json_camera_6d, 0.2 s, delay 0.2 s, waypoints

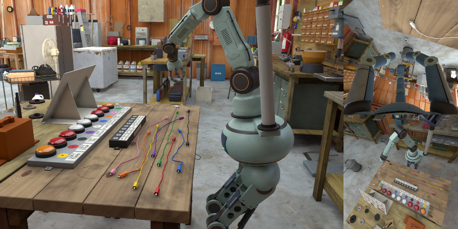R 39 -224 1777, 20 62 76, -91 -17 38, 28, tips 0 -22 146, 19 11 147, -19 11 147. Base. Camera 464, 1 -96 -27
{"arm": {"position": [0.039, -0.224, 1.777], "rotation": [-0.370, 0.767, -0.524, -0.906, -0.175, 0.384], "gripper": 0.028, "thumb": [0.000, -0.022, 0.146], "index": [0.019, 0.011, 0.147], "middle": [-0.019, 0.011, 0.147]}, "base": [0.000, 0.000, 0.000]}

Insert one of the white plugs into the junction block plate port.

{"arm": {"position": [-0.038, -0.203, 1.788], "rotation": [0.150, 0.807, -0.572, -0.986, 0.163, -0.029], "gripper": 0.028, "thumb": [0.000, -0.022, 0.146], "index": [0.019, 0.011, 0.147], "middle": [-0.020, 0.011, 0.147]}, "base": [0.000, 0.000, 0.000]}
